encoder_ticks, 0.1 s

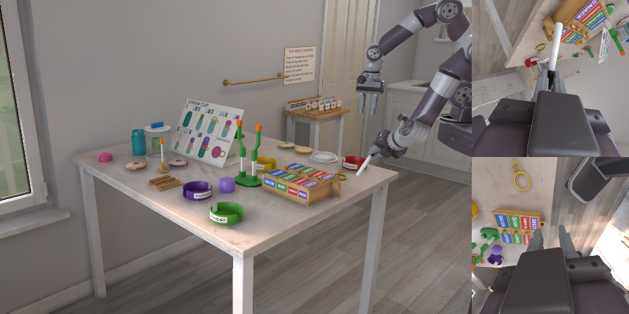R joints 28 -4 30 104 0 49 106, 345 -341 1219, 1 0 -100, -72 70 -1, 34. L joints -23 34 29 94 98 49 -14, 422 -145 1115, 4 -83 -56, 77 -33 54, 13. Torso joints 882. Base. Camera 1243 1070 1555, -24 -92 -32, -97 25 0
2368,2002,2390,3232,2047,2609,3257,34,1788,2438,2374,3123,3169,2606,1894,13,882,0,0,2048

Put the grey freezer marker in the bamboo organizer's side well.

2368,2002,2390,3232,2048,2610,3256,34,1757,2482,2366,3085,3221,2604,1953,9,882,0,0,2048
